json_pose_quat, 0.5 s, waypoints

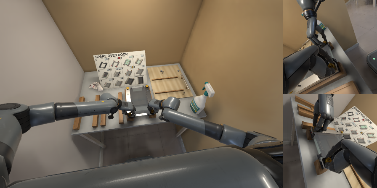R 454 -140 50, -1 0 -100, 77 64 0, 13, tips 16 31 123, 25 61 125, 6 60 124, -13 42 56. L 455 28 50, 0 0 -100, -8 100 0, 13, tips 17 -32 123, 25 -62 125, 6 -61 124, -13 -42 56. Base. Camera 122 -11 761, 57 -8 -82, -14 -99 0
{"right": {"position": [0.454, -0.140, 0.050], "rotation": [0.003, -0.423, -0.906, -0.001], "gripper": 0.013, "thumb": [0.016, 0.031, 0.123], "index": [0.025, 0.061, 0.125], "middle": [0.006, 0.060, 0.124], "ring": [-0.013, 0.042, 0.056]}, "left": {"position": [0.455, 0.028, 0.050], "rotation": [0.001, -0.038, 0.999, 0.000], "gripper": 0.013, "thumb": [0.017, -0.032, 0.123], "index": [0.025, -0.062, 0.125], "middle": [0.006, -0.061, 0.124], "ring": [-0.013, -0.042, 0.056]}, "base": [0.000, 0.000, 0.000]}

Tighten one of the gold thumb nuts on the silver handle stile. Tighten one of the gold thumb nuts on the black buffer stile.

{"right": {"position": [0.454, -0.139, 0.049], "rotation": [0.001, -0.736, -0.677, 0.002], "gripper": 0.000, "thumb": [0.019, 0.051, 0.116], "index": [0.024, 0.048, 0.121], "middle": [0.006, 0.051, 0.120], "ring": [-0.013, 0.042, 0.057]}, "left": {"position": [0.456, 0.027, 0.050], "rotation": [-0.001, 0.345, 0.939, 0.000], "gripper": 0.000, "thumb": [0.019, -0.050, 0.117], "index": [0.024, -0.052, 0.122], "middle": [0.006, -0.053, 0.121]}}
